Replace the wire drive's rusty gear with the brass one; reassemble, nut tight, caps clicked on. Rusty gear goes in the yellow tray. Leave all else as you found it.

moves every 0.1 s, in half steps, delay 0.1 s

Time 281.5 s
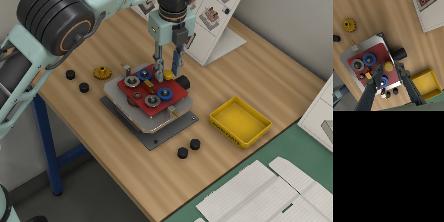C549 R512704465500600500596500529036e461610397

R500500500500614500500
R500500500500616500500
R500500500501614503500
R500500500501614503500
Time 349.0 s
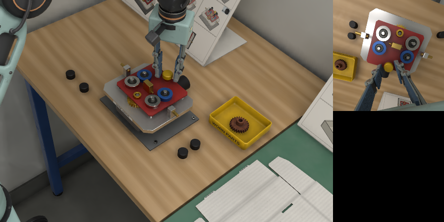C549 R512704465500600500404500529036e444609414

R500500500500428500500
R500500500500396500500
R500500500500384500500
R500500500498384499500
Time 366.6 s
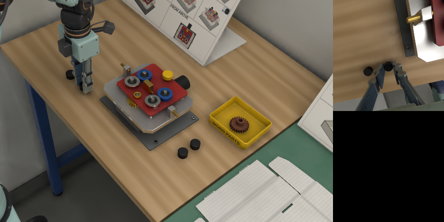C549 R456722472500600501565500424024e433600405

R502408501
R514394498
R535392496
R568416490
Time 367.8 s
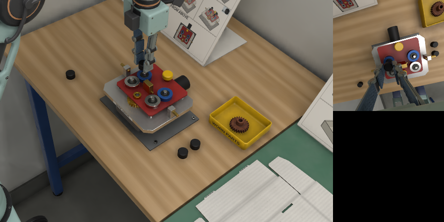C549 R497698466499600500565500424024e444602402

R501506498
hold
hold
R500504500
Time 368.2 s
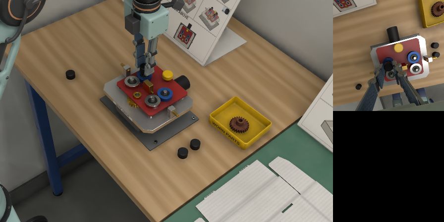C549 R497699466500600500565500424024e444602402

R500508500
R500512500
R500512500
R500512500
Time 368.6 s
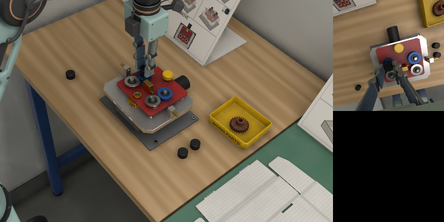C549 R497702466500600500565500424024e445603402

R500514500
R500516500
R500518500
R500518500
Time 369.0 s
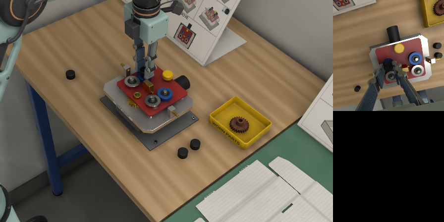C549 R497703466500600500565500424024e445603402

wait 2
R500510500
R500502500500500500510
R500502500500500500509
hold
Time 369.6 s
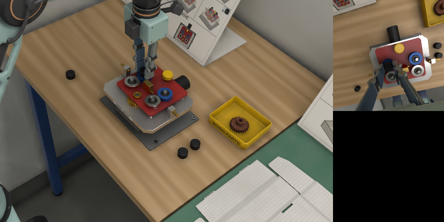C549 R497703466500600500565500424034e445603402

hold
R500498500
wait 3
R500486500
R495470502
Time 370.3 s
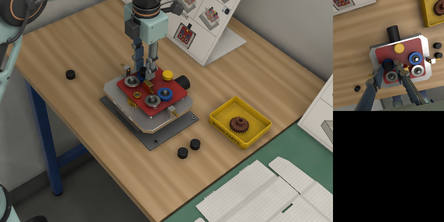C549 R497702466500600500565500424033e444602402

R469460510
R440460522
R411474533
R396488537
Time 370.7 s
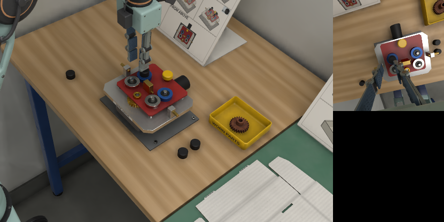C549 R488694469500600501565500424033e438599400

R391496539
R392500538
R391506539
R394518538
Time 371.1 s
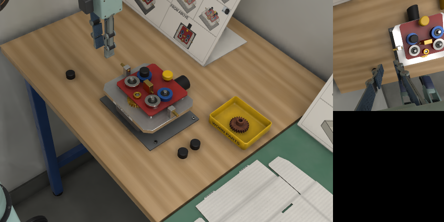C549 R464694478501600500565500424033e430597401

R409544534
R430572526
R458588516
R482590507501500503500
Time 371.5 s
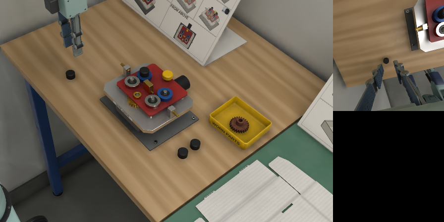C549 R446705484501600500565499424033e428600408

R497572501
R501548498
R500520500
R500504500
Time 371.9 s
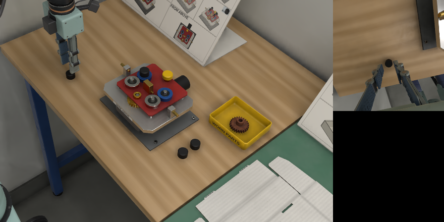C549 R445719485500600500565500424033e430603412

hold
hold
R499514497
R499526497
R498530499
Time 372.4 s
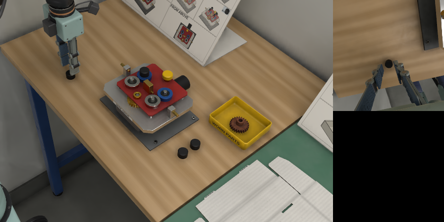C549 R445721484500600500565500424033e431603413

R500528500
R500518500
hold
hold
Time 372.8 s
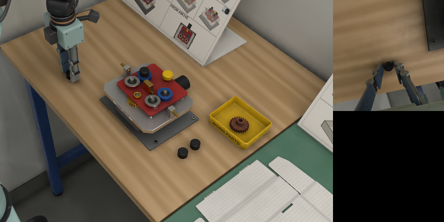C549 R445726484500600500565500424033e431604415

R500500500500500500480
R500500500
hold
hold
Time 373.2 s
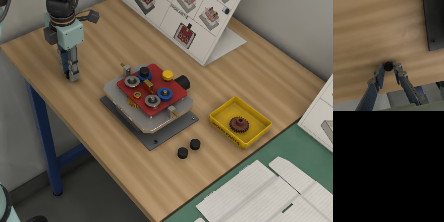C549 R445726484500600500565500424025e431604415

hold
hold
hold
hold
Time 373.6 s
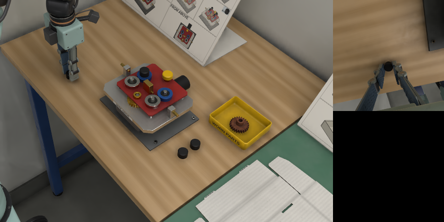C549 R445726484500600500565500424024e431604415

R500484500
R500464500
R500434500
R502410501
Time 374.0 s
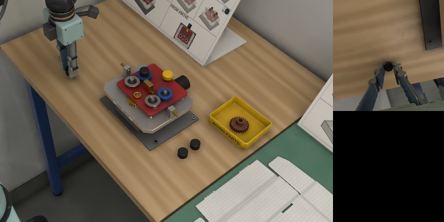C549 R445718484500600500565500424024e430602411

R511394496
R523394486
R550416472
R578440458
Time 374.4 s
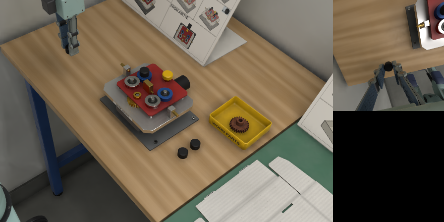C549 R450696481500600501565500424024e428597401

R597468449
R602490442498500499500
R602500442
R601502444
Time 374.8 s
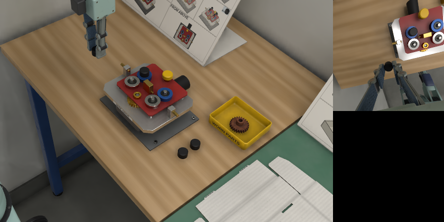C549 R472692469500600500565501424024e431596396

R595512448
R583524456
R551530472
R520530489
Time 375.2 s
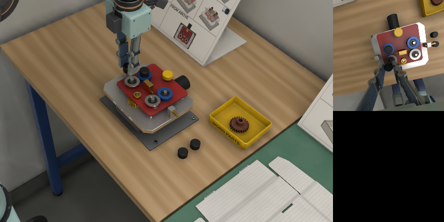C549 R489697460499600500565501424024e437597396

R503520497
hold
hold
hold
R500506500
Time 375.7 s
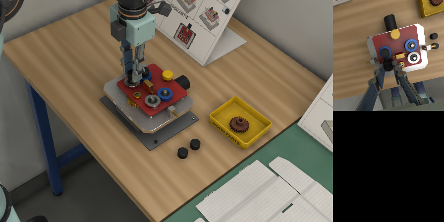C549 R489699460500600500565500424024e438598396

R498510499
R498512499
R499512502
R499514502
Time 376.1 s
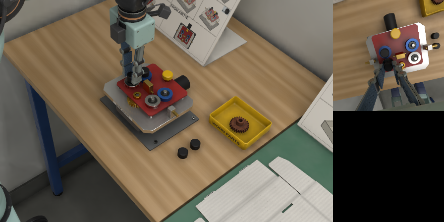C549 R489702460500600500565500424024e438598397

R500514500
R500514500
R500520500
hold
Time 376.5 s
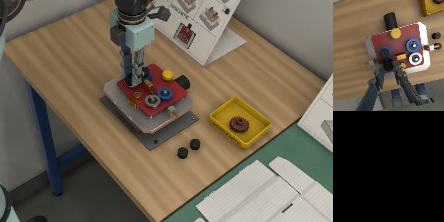C549 R489703460500600500565500424024e439598397

hold
R500510500
R500504500500500500510
R500502500500500500509
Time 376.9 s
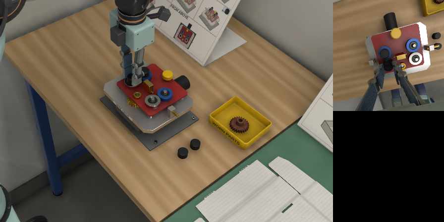C549 R489703460500600500565500424027e438598397

hold
hold
hold
hold
R500484500
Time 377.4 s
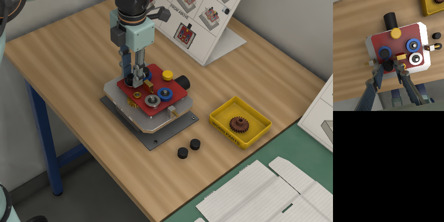C549 R489703460500600500565500424033e438598397

R503470497
R524462480
R549462463
R570474445
